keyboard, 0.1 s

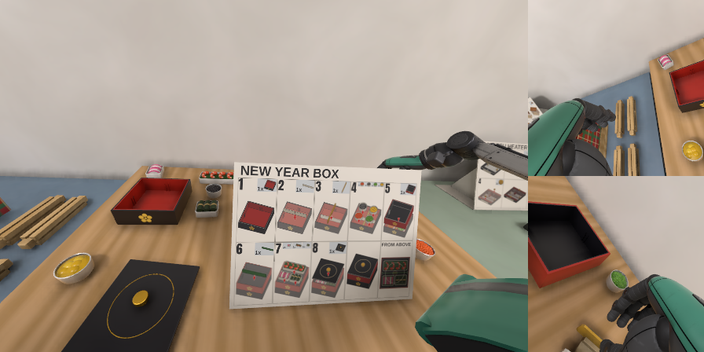R 442 309 493, -1 100 4, -52 -4 85, 22, tips 15 28 124, 21 65 125, 4 66 125, -12 66 122, -28 68 109. L -407 49 141, 0 100 0, 46 0 -89, 96, tips 15 12 123, 21 -106 124, 4 -106 125, -13 -107 122, -28 -104 102. Base. Head -28 22. Camera 432, 5 53 85, 100 -9 0

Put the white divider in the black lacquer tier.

R> d19 f10 w3
